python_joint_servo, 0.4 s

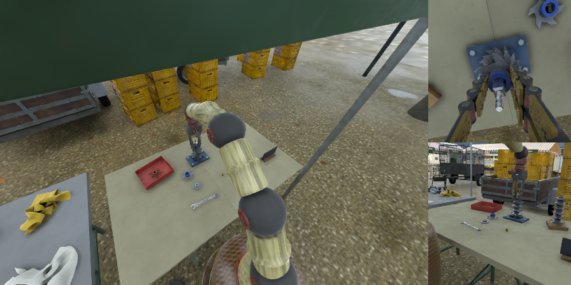R joints -10 33 20 64 0 62 0, 741 123 146, 0 0 -100, -16 99 0, 34. Torso joints 165. Base. Camera 59 173 859, 68 -18 -71, -25 -97 0
arm.servo_j([-0.169, 0.580, 0.357, 1.115, 0.001, 1.078, 0.007])
arm.gripper.move(0.034)
torso.move(0.165)
base.move(0.000, 0.000, 0.000)

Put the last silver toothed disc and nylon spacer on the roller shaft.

arm.servo_j([-0.169, 0.580, 0.357, 1.114, 0.002, 1.080, 0.005])
arm.gripper.move(0.043)
